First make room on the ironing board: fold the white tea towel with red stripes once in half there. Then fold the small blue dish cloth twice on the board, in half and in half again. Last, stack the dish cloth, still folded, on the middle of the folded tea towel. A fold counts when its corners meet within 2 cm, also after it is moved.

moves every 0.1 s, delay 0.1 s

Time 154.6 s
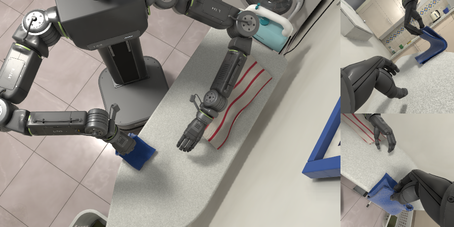C574 R458754293488599508581514444001t513528605i517542606m503542606r489540603l477540592e368703306 L509768297464585461545553572046t513490604i518432605m503432605r490431602l477429592e563726397

R504503497503500505500
R508506495505500508500
R512508493507500511500
R515511491509500514500e541492493 Le499501498
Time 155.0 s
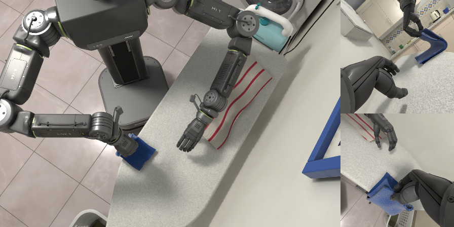C574 R460756291480597514580524445001t513528605i517542606m503542606r489540603l477540592e375703305 L509768296464585461545553572046t513490604i518432605m503432605r490431602l477429592e563726397

R516512491510500516500e547487495
R516513491511500517500e552488497
R515514491510500517500e553492500
R514514491510500515500e551493503
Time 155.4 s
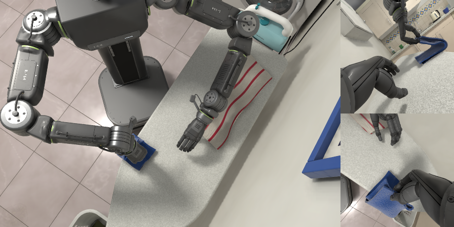C574 R465761288462588527573547449001t513528605i517542606m503542606r489540603l477540592e392699303 L509768296464585461545553572046t513490604i518432605m503432605r490431602l477429592e563726397

R512515493509500514500e549495506
R510514494508500513500e546499508
R509513495507500512500e545505509
R507510496506500510500e538505510
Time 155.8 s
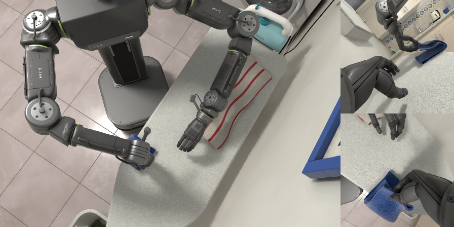C574 R468765286449579535565562455001t513528605i517542605m503542606r489540603l477540592e404698304 L509768296464585461545553572046t513490604i518432605m503432605r490431602l477429592e563726397

R505508497505500508500e530506510
R502505498
hold
hold
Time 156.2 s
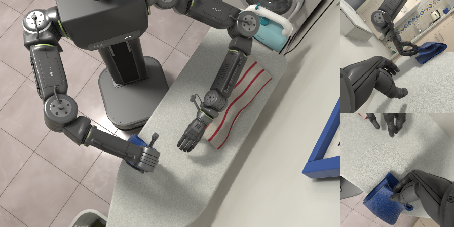C574 R470768284443572540559570459001t513528605i517542605m503542606r489540603l477540592e416700307 L509768297464585461545553572046t513490604i518432605m503432605r490431602l477429592e563726397

hold
hold
R499499501
R500499501
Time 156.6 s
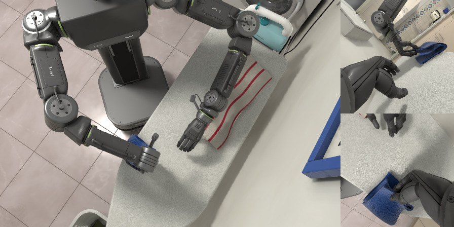C574 R470768284443572540559570459001t513528605i517542605m503542606r489540603l477540592e416700307 L509768297464585461545553572046t513490604i518432605m503432605r490431602l477429592e563726397

R502500500499500499500
R504500500499500498500e504497503
R505501500498500497500e506496502
R503500500e505496502
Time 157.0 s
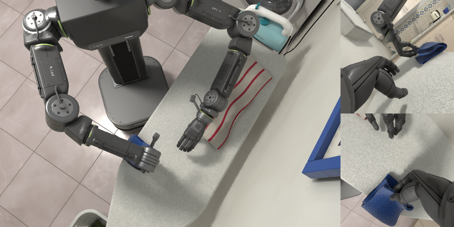C574 R472768284444573539560568458001t513528605i517542605m503542606r489540603l477540592e417699307 L509768297464585461545553572046t513490604i518432605m503432605r490431602l477429592e563726397

Re505499501
R499499500
hold
hold
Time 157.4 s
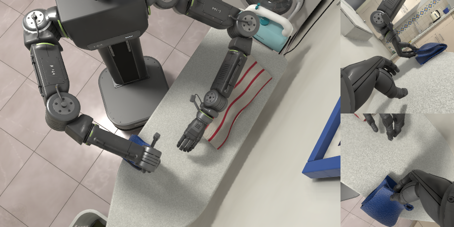C574 R472768284445574538561567458001t513528605i517542605m503542606r489540603l477540592e417698307 L509768296464585461545553572046t513490604i518432605m503432605r490431602l477429592e563726397

hold
hold
hold
hold
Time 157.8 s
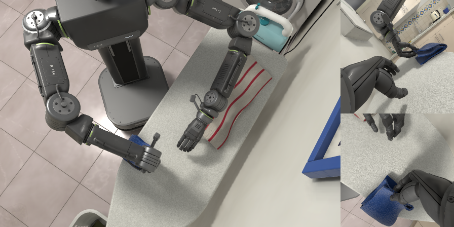C574 R472768284445574538561567458001t513528605i517542605m503542606r489540603l477540592e417698307 L509768297464585461545553572046t513490604i518432605m503432605r490431602l477429592e563726397

hold
R498499502t507545472i498479488m502487492r500501500l499502500
R497498502t503525489i500497498m501502498r499511501l497510502
Rt500496498i500517500m500517499r499523501l498523501
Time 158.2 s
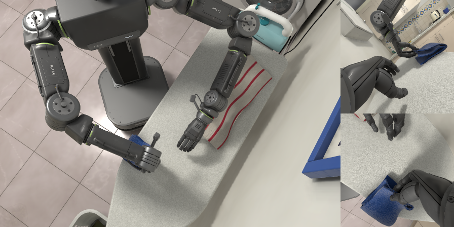C574 R472768284445574538561567458003t513529605i518544606m503544606r489543603l476543592e417698307 L509768297464585461545553572046t513490604i518432605m503432605r490431602l477429592e563726397

R497497502t500483499i500522500m501520499r501523499l500524500
R497497502t499478500i499522499m501517499
R497496502t500485500i500512499m500512499r501507499l502508499
R498495501t500495500i500503500m500505500l501504499
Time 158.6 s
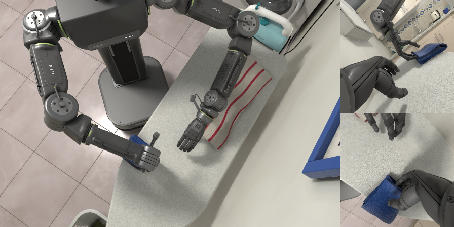C574 R472767284445574538561567458042t512512604i517568605m504565605r489566602l476567593e416697307 L509768297464585461545553572046t513490604i518432605m503432605r490431602l477429592e563726397

R500494500i500499500l501502499
R502493498t500501500
R504492497
R505490496
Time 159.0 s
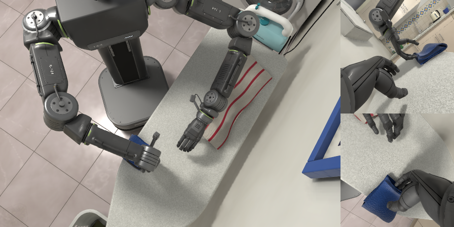C574 R473765284445574538561567458043t513512604i517567605m504567605r489567602l477569592e417697307 L509768297464585461545553572046t513490604i518432605m503432605r490431602l477429592e563726397

R507489495e513498506
R506489496498500498500e508494504
R504490498497500495500
R503488499495500492500
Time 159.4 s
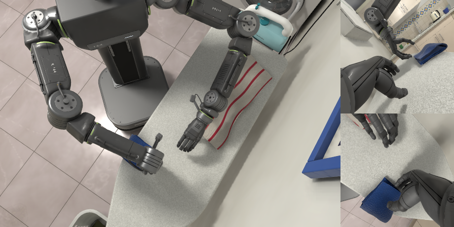C574 R475762282446576537562565456043t513512604i517567605m504567605r489567602l477569592e419695308 L509768297464585461545553572046t513490604i518432605m503432605r490431602l477429592e563726397

R502486498494500490500
R502486498494500490500
R502489499495500492500
hold
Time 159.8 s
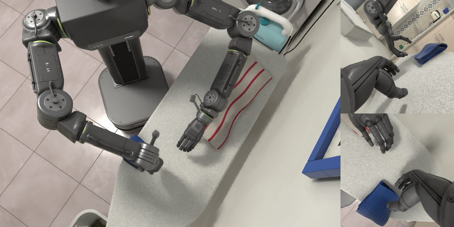C574 R477758281455584531569555452043t513512604i517567605m504567605r489567602l477569592e413690307 L509768297464585461545553572046t513490604i518432605m503432605r490431602l477429592e563726397

hold
hold
hold
R492501507500500498500
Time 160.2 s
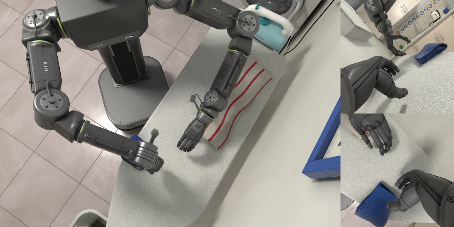C574 R477757281456585530569553452043t513512604i517567605m504567605r489567602l477569592e413690307 L509768297464585461545553572046t513490604i518432605m503432605r490431602l477429592e563726397

R485503514499500496500
R478505522499500494500e467489494
R473507527499500493500e462487495
R473509529500501493500
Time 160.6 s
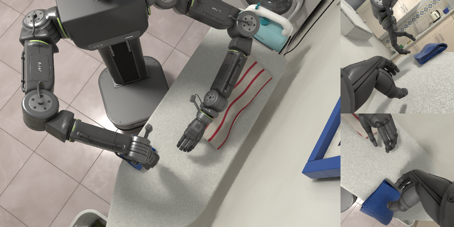C574 R472759287461587529572548451043t513512604i517567605m504567605r489567602l477569592e403686305 L509768296464585461545553572046t513490604i518432605m503432605r490431602l477429592e563726397

R475512527500501494500
R482516519500500496500
R489520511
R495520505
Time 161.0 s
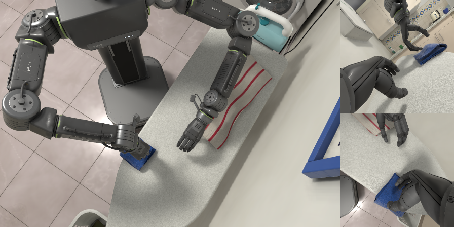C574 R465765294466590529575544450043t513512604i517567605m504567605r489567602l477569592e394686305 L509768297464585461545553572046t513490604i518432605m503432605r490431602l477429592e563726397

R498517502
R500513500
R501509500
R504505499
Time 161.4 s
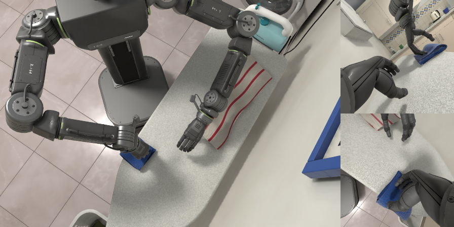C574 R465770294466589529575544451042t513512604i517566605m504566605r489567602l477569592e395689304 L509768296464585461545553572046t513490604i518432605m503432605r490431602l477429592e563726397

R506502499
R505501499
hold
hold
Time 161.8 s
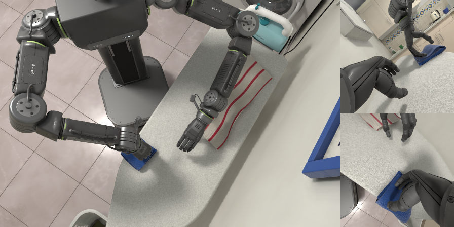C574 R467771294466589529575544451041t513512604i517566605m504565605r489566602l477569592e397690304 L509768297464585461545553572046t513490604i518432605m503432605r490431602l477429592e563726397

Rr500501500
Ri501502500m499502500
Rm499503501r500502500
R497500502
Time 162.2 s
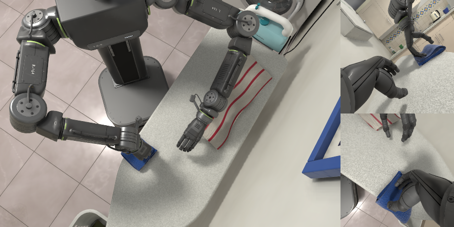C574 R467771294466590529575544451041t513512604i518566605m503565605r489566602l477569592e397690304 L509768297464585461545553572046t513490604i518432605m503432605r490431602l477429592e563726397

R495500503m500503501
R493500504i500502501
R491500505r501501499
R490500506r500499500
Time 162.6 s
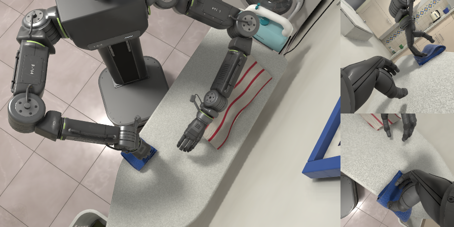C574 R466770295466590528575544450044t513512604i518569606m503569606r490568602l477569592e395689304 L509768296464585461545553572046t513490604i518432605m503432605r490431602l477429592e563726397

R490500507i500499500
R491500506m500499500
R492500505i499498499
R494500504m500498500
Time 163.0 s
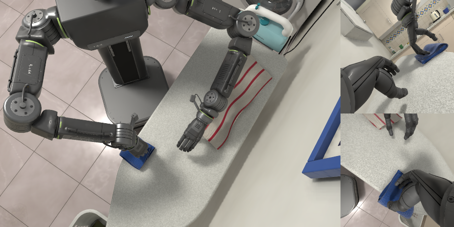C574 R463770297466590528575544450044t513512604i518568606m503569606r489567602l477569592e393688304 L509768297464585461545553572046t513490604i518432605m503432605r490431602l477429592e563726397

Ri499498499e500499500
Ri500499500
R498500501m500498500
hold
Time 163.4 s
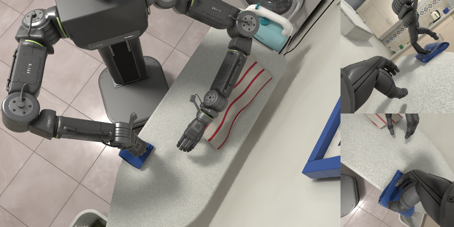C574 R463770297466590529575544451042t513512604i517566605m503568605r489567602l477569592e392688304 L509768297464585461545553572046t513490604i518432605m503432605r490431602l477429592e563726397

R498499501t500497500i500503500m501501499r500503500l500503500
R499492500t500491500i500510500m501508500r500509500l500506500
R499484500500500499500i500512500m501510500l500506500
R497477499497500495500i500510500m500510500
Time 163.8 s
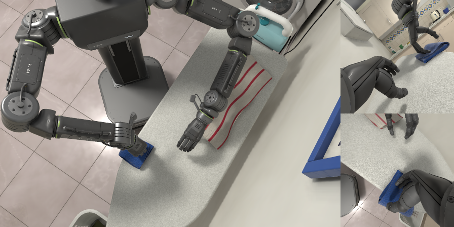C574 R462768297466590529575544451056t513505604i517574605m504573605r489574602l477575592e392687304 L509768297464585461545553572046t513490604i518432605m503432605r490431602l477429592e563726397

R493476500493499490500i500504500m500504500l500502499e477484504
R488480500490498486500i500499500m499500500e468485505
R485487501488498483500i500497500m499498500e463490506
R484491501487498481500
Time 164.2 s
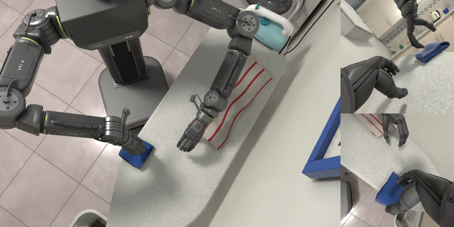C574 R460762296479596518581527448061t513503604i517577605m503577605r489576602l477574592e382681306 L509768297464584461545553572046t513490604i518432605m503432605r490431602l477429592e563726397

R484493501487497481500m500499500
R485493501487497481500
R485494502487497481500
R484496502487497481500
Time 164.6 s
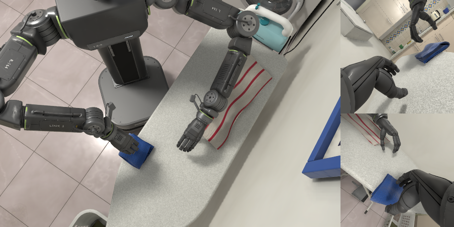C574 R456759296501600501586499448060t513503604i517576605m503576605r489576602l477574592e366685309 L509768296464585461545553572046t513490604i518432605m503432605r490431602l477429592e563726397

R484498503488497480500
R484501505488497480500
R484504506489497479500
R484507507489497479500
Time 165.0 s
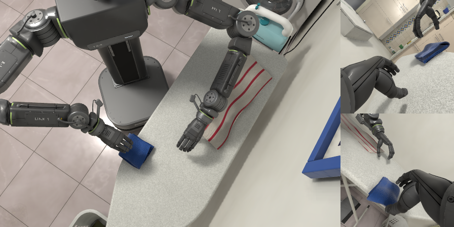C574 R452759297522597488585475453060t513503604i517576605m503576605r489576602l477574592e353695313 L509768296464585461545553572046t513490604i518432605m503432605r490431602l477429592e563726397

R484508508490497479500
R484509508490497479500
R484510508490497479500
R485511507490497479500
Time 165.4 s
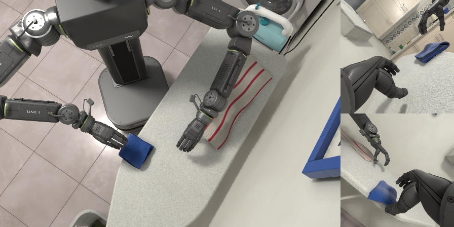C574 R448761299546586478576449461060t513503604i517576605m503576605r489576602l477574592e340711324 L509768296464585461545553572046t513490604i518432605m503432605r490431602l477429592e563726397

R486512507490497480500e480545539
R488514505491498482500
R489515503492499483500
R491516502492499482500e500527518
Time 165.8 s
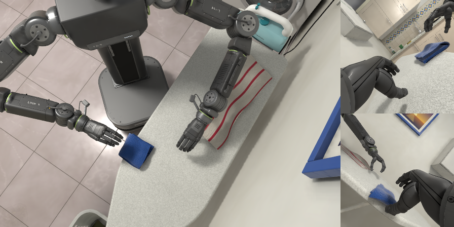C574 R444765301567568469561426471060t513503604i517576605m503576605r489576602l477574592e332729340 L509768297464585461545553572046t513490604i518432605m503432605r490431602l477429592e563726396

R493517503492498481500
R495518504491497479500
R496519505491497478500
R496518504491497478500e519523494
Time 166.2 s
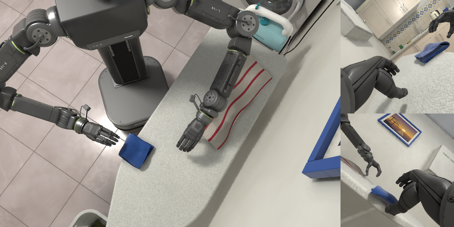C574 R442770301581546464542411481060t513503604i517576605m503576605r489576602l477574592e334736341 L509768296464585461545553572046t513490604i518432605m503432605r490431602l477429592e563726396

R496518504492497479500e523518487
R497516503493498481500e525513481
R497512502494499485500e524509481
R498508501495499490500e518506486
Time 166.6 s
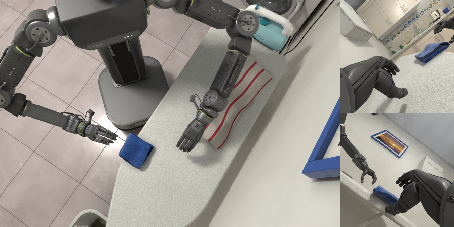C574 R441775302590523463521403491060t513503604i517576605m503576605r489576602l477574592e342742336 L509768296464585461545553572046t513490604i518432605m503432605r490431602l477429592e563726396

Re510503492
R499501501499500498500
hold
hold
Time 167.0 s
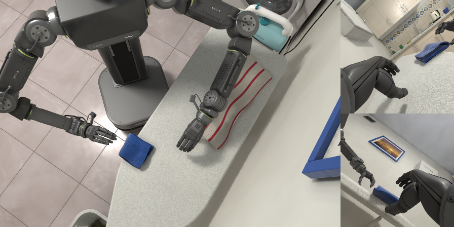C574 R441776302591517463516402494060t513503604i517576605m503576605r489576602l477574592e344742334 L509768296464585461545553572046t513490604i518432605m503432605r490431602l477429592e563726397

hold
hold
R500500500
R501500500
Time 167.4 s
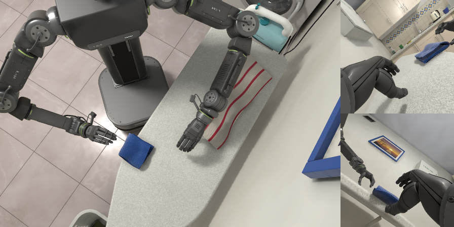C574 R441776302591518463516402494060t513503604i517576605m503576605r489576602l477574592e344742334 L509768296464585461545553572046t513490604i518432605m503432605r490431602l477429592e563726396

hold
hold
hold
R504499500t500503500i500498500m500498500r500499500l499500500
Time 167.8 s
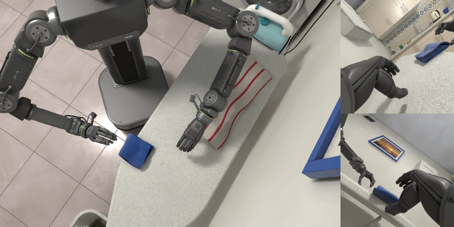C574 R441776302591517463516402494060t513503604i517576605m503576605r489576602l477574592e345742334 L509768296464585461545553572046t513490604i518432605m503432605r490431602l477429592e563726396

R508499498i500499500m500499500r500495500l499499500
R512500496t501515500i500493500m500496500
R514500495t500503500i500498500m500498500r500499500
R516500494t500509500i500495500m500497500r500499500l500502499
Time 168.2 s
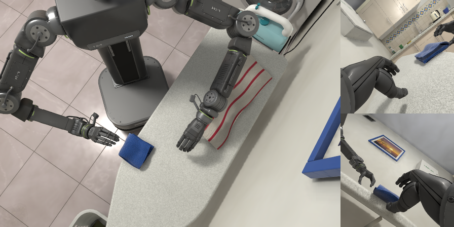C574 R445776300591517463516402494047t513512604i517571605m503573605r489572602l477570593e347744333 L509768296464585461545553572046t513490604i518432605m503432605r490431602l477429592e563726396

R516499494t499496500i500499500m500498500
R516499494l500502499
R515500495i500501500l499503499
R514500495t500498500
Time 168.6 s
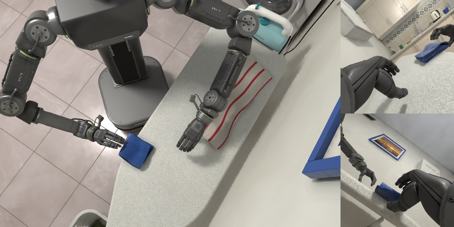C574 R450776298591517463516402494049t512509604i517570605m503571605r489571602l478570593e351746331 L509768296464585461545553572046t513490604i518432605m503432605r490431602l477429592e563726396

R512500496
R508499498
hold
hold
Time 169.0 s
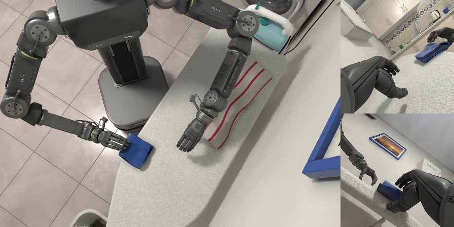C574 R454776297591518463516402494050t512508604i517570605m503571605r489571602l478570593e354747330 L509768296464585461545553572046t513490604i518432605m503432605r490431602l477429592e563726397

hold
Rt500503500i500497500m500497500r500497500
Rt500505500i500495500m500495500r500495500l499501499
Rt500505500i500495500m500495500r500495500l499501499
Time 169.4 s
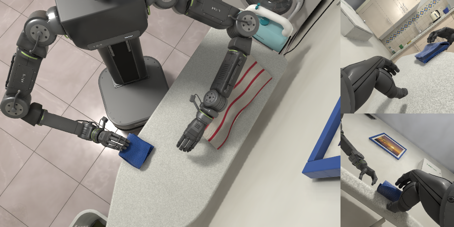C574 R454776297591518463516402494045t512511605i517568605m503568605r489569602l477569593e354747330 L509768296464585461545553572046t513490604i518432605m503432605r490431602l477429592e563726397

Rt500505500i500495500m500495500r500495500l499501499
Rt500504500i500495500m500495500r500495500l499502498
Rt500504500i500495500m500495500r500495500
Rt500504500i500495500m500495500r500495500l500507498
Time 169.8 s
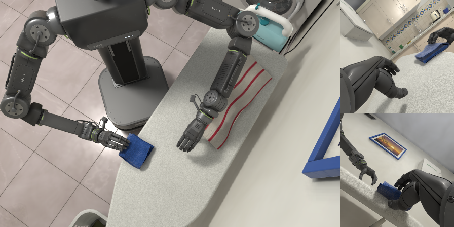C574 R454776297591518463516402494033t513516605i517561605m503562605r489562602l477569592e354747330 L509768296464585461545553572046t513490604i518432605m503432605r490431602l477429592e563726397

Rt500504500i500495500m500495500r500495500
Rt500504500i500495500m500495500r500495500
Rt500504500i500495500m500495500r500495500
Rt500504500i500495500m500495500r500494500
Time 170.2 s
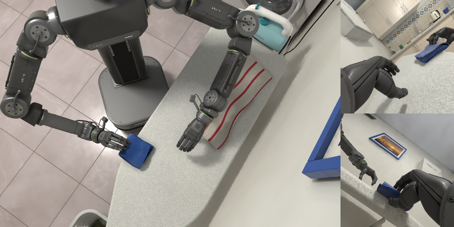C574 R454776297591518463516402494022t513521605i517555605m503556605r489556602l477576591e354747330 L509768296464585461545553572046t513490604i518432605m503432605r490431602l477429592e563726397

Rt500504500i500495500m500495500r500494500
Rt500504500i500495500m500495500r500494500
Rt500504500i500494500m500495500r500494500
Rt500505500i500494500m500494500r500494500
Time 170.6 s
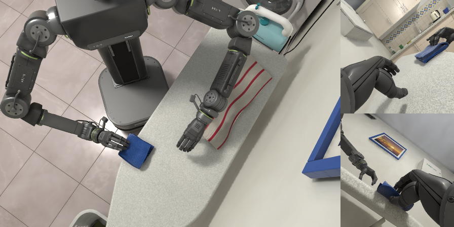C574 R454776297591518463516402494013t513524605i517550606m503550606r489549603l477576591e354747330 L509768296464585461545553572046t513490604i518432605m503432605r490431602l477429592e563726397

Rt500505500i500493500m500494500r500493499
Rt500507499i500493499m500494499r500493499
Ri500491498m500493499r500493499
Rt500505499m500493499r501493499
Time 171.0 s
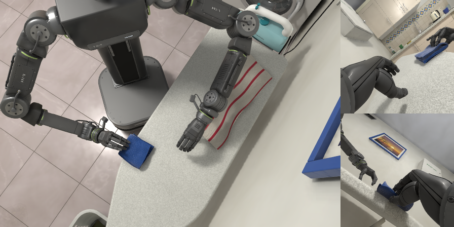C574 R454776297591517463516402494009t513524606i518546606m503546606r489545603l477576591e354747330 L509768297464585461545553572046t513490604i518432605m503432605r490431602l477429592e563726397

Ri500497499m500493499r501494499
Rt502524492i499488495m501494496r501495498l500498500
R500501500t505541481i498479490m501490493r502492496l500497501
Rt508550468i496473484m502486490r502490495l500497501
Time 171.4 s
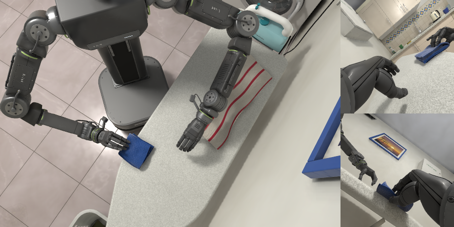C574 R454776297591517463516402494007t513524606i519543606m502544606r489542604l477574592e354747330 L509768297464585461545553572046t513490604i518432605m503432605r490431602l477429592e563726396

Rr502491495
Rt508548468i497472484
Rm503485491
Rm502484491
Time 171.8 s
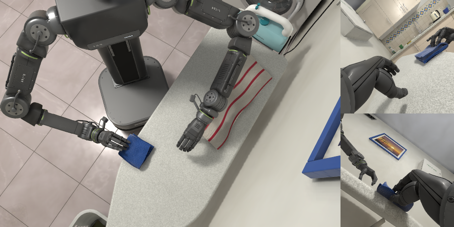C574 R454776297591517463516402494005t513526605i518544606m502544606r489542603l476572592e354747330 L509768297464585461545553572046t513490604i518432605m503432605r490431602l477429592e563726396

Rt507548468i496472483
hold
Rt507548468
hold
